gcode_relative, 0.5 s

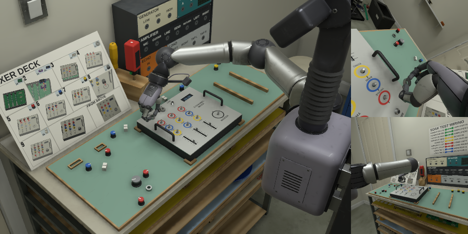R 557 -100 87, 0 0 -100, 9 100 0, 7, tips 15 25 90, 15 51 92, 5 37 53, -8 36 47. Base. Camera -80 752 970, 42 -65 -64, -84 -54 0

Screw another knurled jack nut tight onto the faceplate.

G91 G1 X9.5 Y-103.5 Z-20.3 A0.3 B0.0 C7.4 S0.0
